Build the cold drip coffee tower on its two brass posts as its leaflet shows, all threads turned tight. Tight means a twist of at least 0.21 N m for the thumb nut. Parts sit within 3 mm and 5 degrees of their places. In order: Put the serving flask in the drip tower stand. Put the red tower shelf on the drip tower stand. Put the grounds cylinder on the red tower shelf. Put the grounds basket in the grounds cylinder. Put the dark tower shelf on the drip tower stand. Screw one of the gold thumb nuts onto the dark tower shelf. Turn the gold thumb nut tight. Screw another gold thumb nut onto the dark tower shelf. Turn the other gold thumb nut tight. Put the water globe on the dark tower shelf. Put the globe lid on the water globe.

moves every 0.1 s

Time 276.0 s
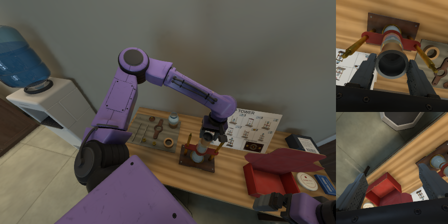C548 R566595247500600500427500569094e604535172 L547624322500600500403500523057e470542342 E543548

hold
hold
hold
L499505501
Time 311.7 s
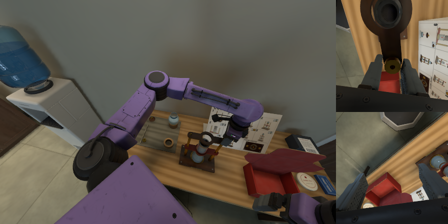C548 R566595247500600500427500569094e604535172 L567623317500600500541500591035e487561342 E543548

L500499500500422500500
L500499500499422500500e501476493
L500500500499422500500
L500500500499422500500e502474490
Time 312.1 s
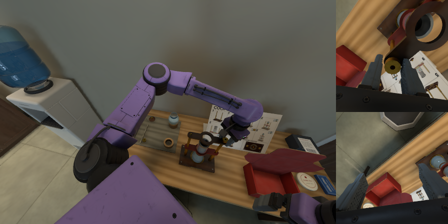C548 R566595247500600500427500569094e604535172 L567623317500600500466500594035e488552340 E543548

L500500501500422500500e503475489
L500499500500423500500
L499500500500423500500e504475486
L499499500500422500500
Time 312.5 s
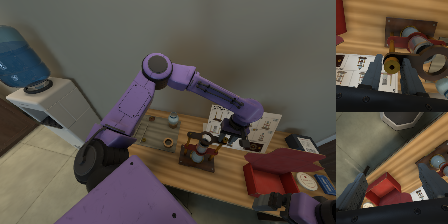C548 R566595247500600500427500569094e604535172 L567623317500600500406500533035e489543336 E543548

L500500500500426500500e505477484
L500499500500446500500
hold
hold
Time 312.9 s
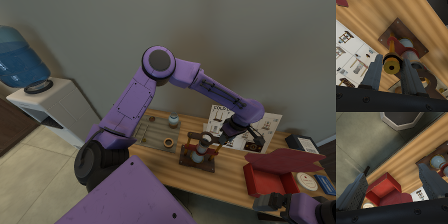C548 R566595247500600500427500569094e604535172 L567623317500600500406500466035e490537331 E543548

L500500501500498500500
hold
hold
L500500500500525500487
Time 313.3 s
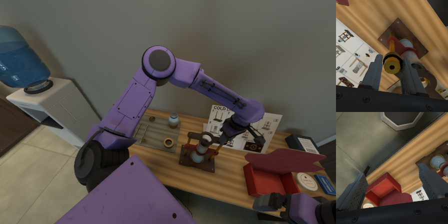C548 R566595247500600500427500569094e604535172 L567623317500600500406500465034e490537331 E543548

L500500500500549500500e496518513
L500500500500570500500
L500500500500576500500e495528518
L500500500500578500500
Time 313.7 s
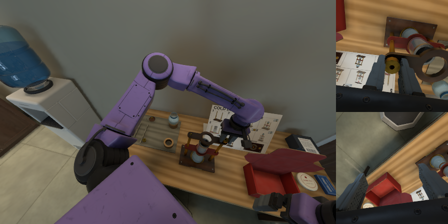C548 R566595246500600500427500569094e604535172 L567623317500600500407500538027e489543335 E543548

L500501500500578500500e496529515
L500501500499578500500
L500501500499578500500e498529511
L500501499500578500500e497529510
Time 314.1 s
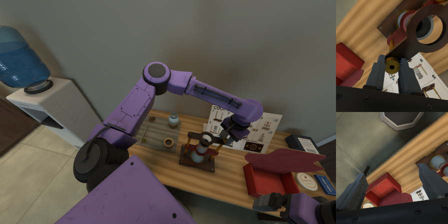C548 R566595247500600500427500569094e604535172 L567623317500600500471500596027e488552340 E543548

L500501499500578500500
L500501499500578500500e499528507
L500501499499578500500
L500501499499578500500e499527505
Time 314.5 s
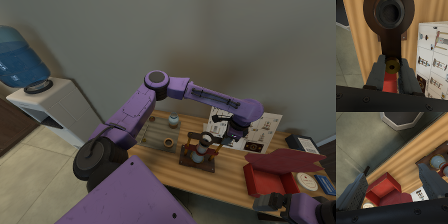C548 R566595247500600500427500569094e604535172 L567623317500600500556500583027e487560342 E543548

L500501499499578500500
L500501499499578500500e499526503
L500501499499578500500e499525502
L500501499500578500500e501527501
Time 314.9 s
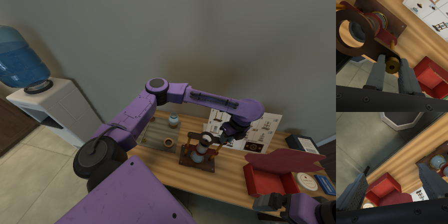C548 R566595246500600500427500569094e604535172 L567623317500600500598500521027e487568343 E543548

L500501499500578500500
L500501499500578500500e501526499
L500501499499578500500
L500501499499578500500e501528497
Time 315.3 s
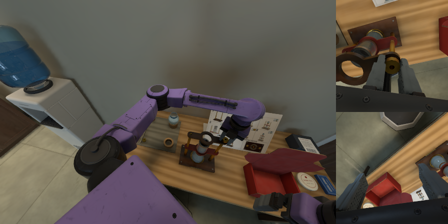C548 R566595247500600500427500569094e604535172 L567623317500600501571501429027e488576343 E543548

L499501499499578500500
L499501499500578500500e501529495
L499501499500579500500
L499501499499579500500e502528493
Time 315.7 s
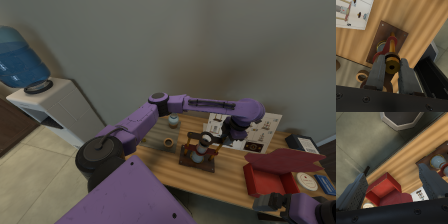C548 R566595247500600500427500569094e604535172 L567623317500600501490501401027e488585341 E543548

L499501499499574500500
L499501499499553500500
L500501499500530500500
hold
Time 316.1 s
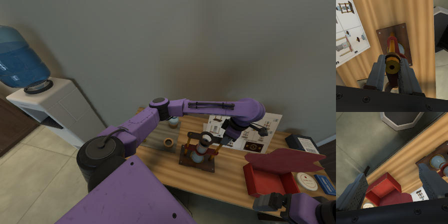C548 R566595247500600500427500569094e604535172 L567623317500600501438501421027e489590340 E543548

hold
hold
hold
L499501499500475500510e498496502
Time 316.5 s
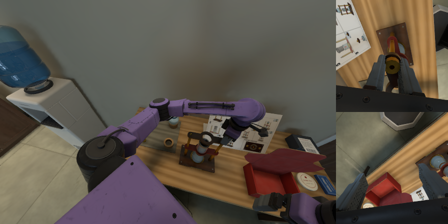C548 R566595247500600500427500569094e604535172 L567623317500600501436501423027e489590340 E543548

L499501499500450500508
L499501500500430500500e496480507
L500499500500423500500
L500499500500422500500e497476506
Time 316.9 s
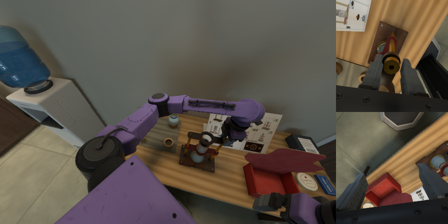C548 R566595247500600500427500569094e604535172 L567623317500600501505501400035e489585341 E543548

L500499500500422500500
L500500500500422500500e497477504
L500500500500422500500
L500500500500422500500e499477502
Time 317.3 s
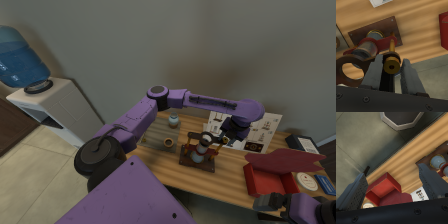C548 R566595247500600500427500569094e604535172 L567624317500600500581500441035e488577343 E543548

L500499500500422500500e499478501
L500499500500422500500
L500499500500422500500e498476500
L500500500500422500500
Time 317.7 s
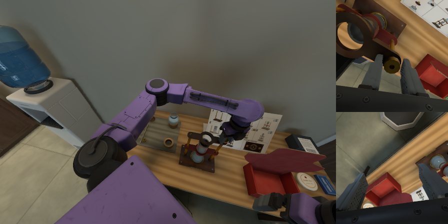C548 R566595247500600500427500569094e604535172 L567623317500600500597500525035e487569343 E543548

L499500500500422500500e500477498
L500500500500422500500
L500499500500422500500e501477496
L500499500500422500500
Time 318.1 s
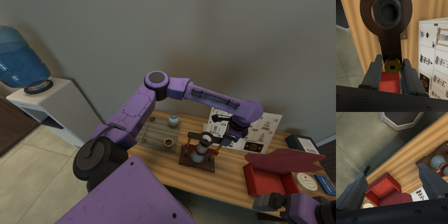C548 R566595247500600500427500569094e604535172 L567624317500600500541500591035e487561342 E543548

L500499500500422500500e501477494
L500500500500422500500
L500500500499422500500e502477492
L500499500499422500500
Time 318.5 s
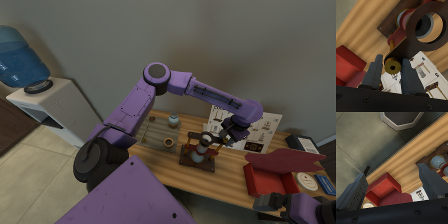C548 R566595247500600500427500569094e604535172 L567623317500600500456500590035e488552340 E543548

L500499501500422500500e502476490
L500499500500422500500
L500500500500422500500e504475486
L500500500500422500500
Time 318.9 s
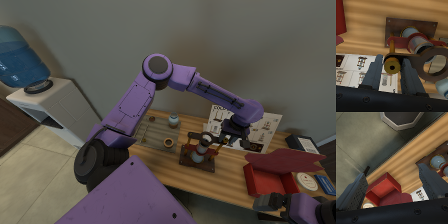C548 R566595247500600500427500569094e604535172 L567623317500600500403500522035e489544336 E543548

L499500500500427500500e505476484
L500499501500447500500
L500499501500471500500
hold
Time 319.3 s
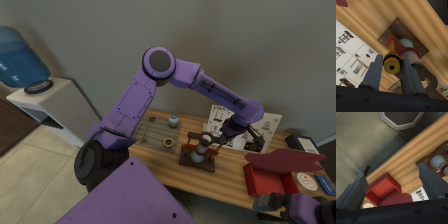C548 R566595247500600500427500569094e604535172 L567623317500600500406500467035e490537332 E543548

hold
hold
hold
L499500499500525500487
L499500499500549500500e495518513
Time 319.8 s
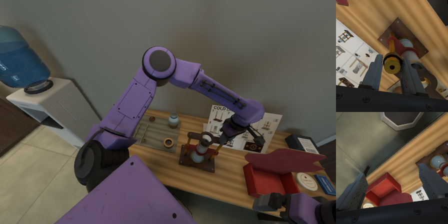C548 R566595247500600500427500569094e604535172 L567623317500600500406500466035e490537331 E543548

L500501500500569500500
L500501500499576500500e494529518
L500501500499578500500
L500501500499579500500e495528515
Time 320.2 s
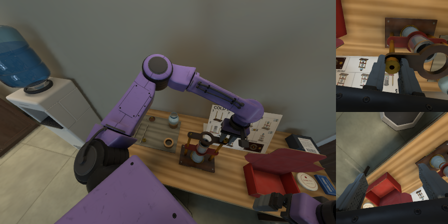C548 R566595247500600500427500569094e604535172 L567623317500600500412500548027e489545337 E543548

L500501500500578500500e497529513
L500501500500578499500
L500501500500578499500e498529510
L500501499499578500500
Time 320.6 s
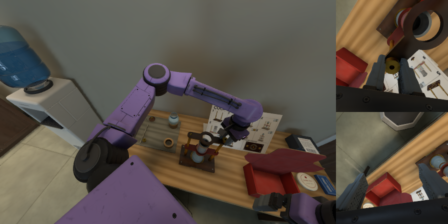C548 R566595247500600500427500569094e604535172 L567623317500600500481500598027e488554340 E543548

L500501499500578500500e499528507
L500501499500578500500
L500501499499579500500e499528505
L500501499499579500500
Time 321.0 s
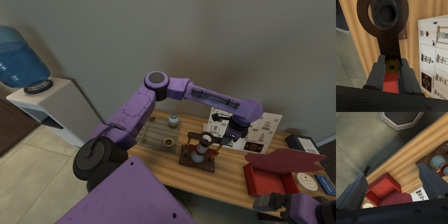C548 R566595246500600500427500569094e604535172 L567623317500600500555500583027e487562342 E543548

L500501499499578500500e499527503
L500501499500578500500e500527502
L500501499500578500500
L500501499500579500500e500525500
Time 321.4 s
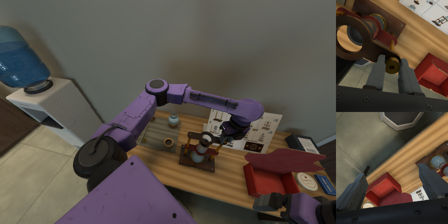C548 R566595247500600500427500569094e604535172 L567623317500600500600500510027e487570343 E543548

L500501499500579500500e503526498
L500501499500578500500
L499501499500578500500e501528497
L499501499500578500500
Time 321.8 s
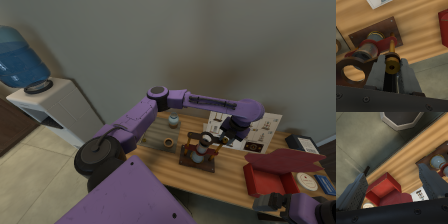C548 R566595246500600500427500569094e604535172 L567624317500600501562501422027e488579343 E543548

L499501499500578500500e502527495
L499501499499578500500
L499501499499578500500e504528492
L499501499500574500500
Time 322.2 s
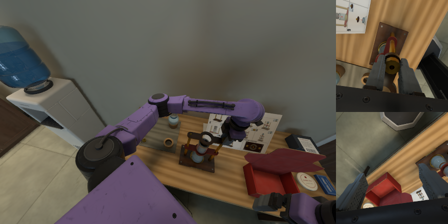C548 R566595247500600500427500569094e604535172 L567624317500600501479501402027e488587341 E543548

L499501499500554500500
L499501499500530500500
hold
hold
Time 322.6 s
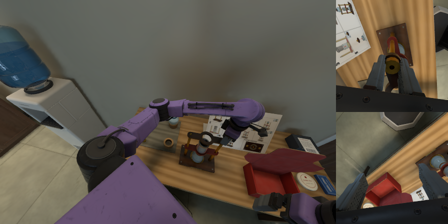C548 R566595247500600500427500569094e604535172 L567624317500600501437501422027e489591340 E543548

hold
hold
L500500500
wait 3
L499500500500477500510
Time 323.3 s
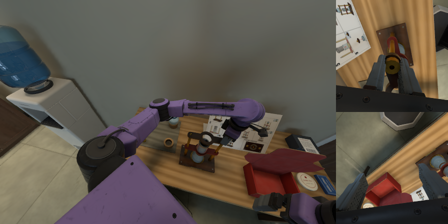C548 R566595247500600500427500569094e604535172 L567624317500600501436501423027e489591340 E543548

L499501500500455500508e497487505
L499501500500436500500
L500500499500430500500e497479506
L500499500500428500500
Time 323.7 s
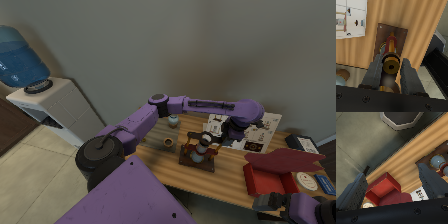C548 R566595247500600500427500569094e604535172 L567624317500600501489501401035e489585341 E543548

L500499500500428500500e497477505
L500499500500428500500
L500500500500429500500e498479503
L500500500500429500500
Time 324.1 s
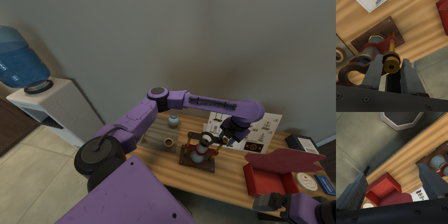C548 R566595247500600500427500569094e604535172 L567624317500600501565501424035e488577343 E543548

L500500500500429500500e498481502
L500499500500428500500
L500499500500428500500e499479500
L500499500500428500500
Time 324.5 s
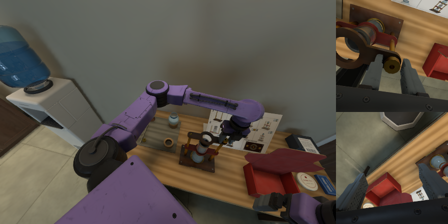C548 R566595247500600500427500569094e604535172 L567624317500600500600500495035e488570343 E543548

L500500500500428500500e499480499
L500499500500429500500
L500500500500429500500e499480498
L500500500500429500500
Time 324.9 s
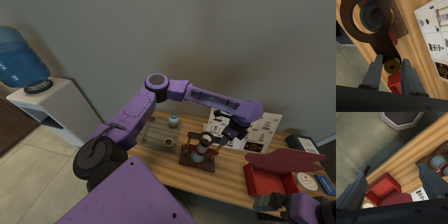C548 R566595247500600500427500569094e604535172 L567624317500600500572500569035e487563343 E543548

L499500500500432500500e501480496
L499499501500451500500
L500499500500473500500
L500500500
